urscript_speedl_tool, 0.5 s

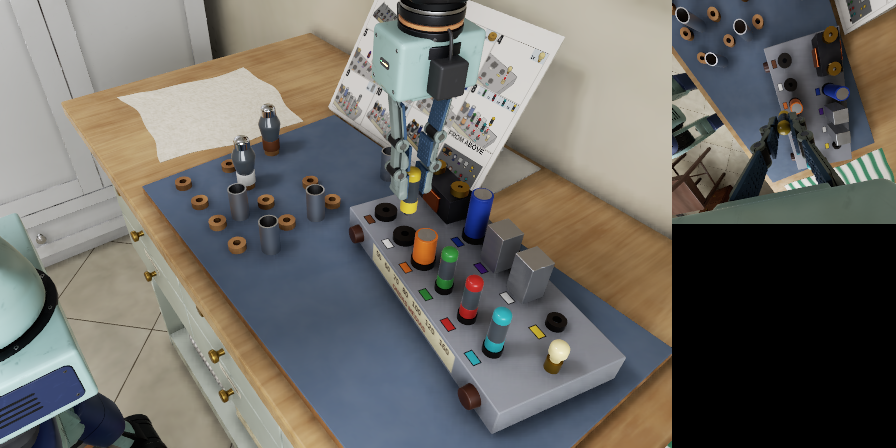R 90 387 528, -1 100 0, 91 1 40, 19. Base. Camera 600, 0 66 75, 100 0 0

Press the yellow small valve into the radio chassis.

speedl(in_tool([-0.193, 0.140, -0.031, 0.00, 0.00, 0.00]), a=5)
rq_move(253)
set_base([0.000, 0.000, 0.000])
